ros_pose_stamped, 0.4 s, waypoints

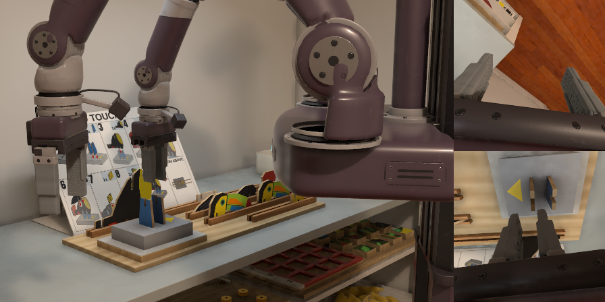R 439 -299 941, 1 0 -100, 47 88 0, 23. L 451 175 1018, 0 0 -100, 0 100 0, 94. Base. Camera 73 1065 1267, 15 -97 -19, -99 -15 0
right_pose: {position: {x: 0.4391, y: -0.2989, z: 0.9413}, orientation: {x: 0.241, y: 0.971, z: 0.001, w: 0.003}}
right_gripper: {position: 0.0233}
left_pose: {position: {x: 0.4511, y: 0.1746, z: 1.0176}, orientation: {x: 0.000, y: -1.000, z: -0.001, w: 0.001}}
left_gripper: {position: 0.0940}
base: {forward: 0.0000, left: 0.0000, turn_left: 0.000}

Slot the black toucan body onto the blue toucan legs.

right_pose: {position: {x: 0.4698, y: -0.3481, z: 0.9608}, orientation: {x: 0.020, y: 1.000, z: -0.002, w: -0.001}}
right_gripper: {position: 0.0273}
left_pose: {position: {x: 0.4516, y: 0.1742, z: 1.0174}, orientation: {x: 0.000, y: -1.000, z: -0.001, w: 0.001}}
base: {forward: 0.0001, left: 0.0001, turn_left: 0.000}
